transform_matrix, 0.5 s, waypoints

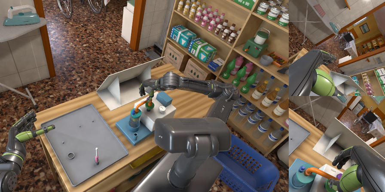R 406 -342 266, 3 1 -100, 97 -23 3, 31, tips 15 23 125, 24 70 126, 6 69 125, -10 41 58, -22 40 53. L 483 161 433, 7 -100 0, -97 -7 25, 96, tips 15 12 123, 21 -106 124, 4 -106 125, -13 -107 122, -28 -104 102. Base. Camera -7 330 1060, 38 -60 -71, -75 -65 15
right matrix: 0.227 0.973 0.033 0.406 0.974 -0.227 0.005 -0.342 0.012 0.031 -0.999 0.266; gripper: 0.031; thumb: 0.015 0.023 0.125; index: 0.024 0.070 0.126; middle: 0.006 0.069 0.125; ring: -0.010 0.041 0.058; little: -0.022 0.040 0.053
left matrix: 0.249 -0.966 0.073 0.483 0.016 -0.072 -0.997 0.161 0.968 0.249 -0.002 0.433; gripper: 0.096; thumb: 0.015 0.012 0.123; index: 0.021 -0.106 0.124; middle: 0.004 -0.106 0.125; ring: -0.013 -0.107 0.122; little: -0.028 -0.104 0.102
base: 0.000 0.000 0.000

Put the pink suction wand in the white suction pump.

right matrix: 0.226 0.974 0.031 0.405 0.974 -0.226 0.005 -0.342 0.011 0.029 -1.000 0.279; gripper: 0.033; thumb: 0.015 0.022 0.125; index: 0.024 0.071 0.125; middle: 0.006 0.071 0.125; ring: -0.010 0.040 0.066; little: -0.021 0.040 0.058
left matrix: 0.249 -0.966 0.073 0.483 0.017 -0.072 -0.997 0.161 0.968 0.249 -0.002 0.433
